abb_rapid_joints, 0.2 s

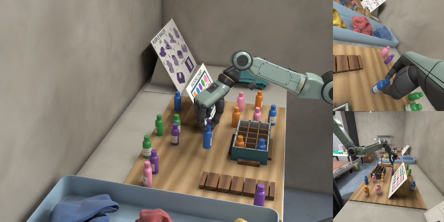R joints 32 21 89 23 -76 -34, 653 -243 146, 6 1 -100, 100 7 6, 5, tips 19 38 148, 22 71 149, 8 53 81, -13 48 73. Torso joints 718. Base. Camera 1314 937 908, -35 -82 -46, -92 39 0
MoveAbsJ [31.8,21.1,88.8,22.9,-76.3,-34.2], vmax, fine, tool0;
g_MoveTo 5.2;
Set_thumb [19.0,37.5,148.0];
Set_index [21.8,71.1,149.5];
Set_middle [8.0,52.6,81.3];
Set_ring [-13.3,48.3,72.8];
Set_torso [718.2];
Set_base [0.0,0.0,0.0];

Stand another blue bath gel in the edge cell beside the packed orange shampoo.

MoveAbsJ [32.2,22.0,95.5,22.6,-83.6,-31.5], vmax, fine, tool0;
g_MoveTo 0.0;
Set_thumb [20.4,49.0,144.5];
Set_index [23.3,61.2,146.1];
Set_middle [8.0,52.6,77.3];
Set_ring [-13.3,49.3,69.8];
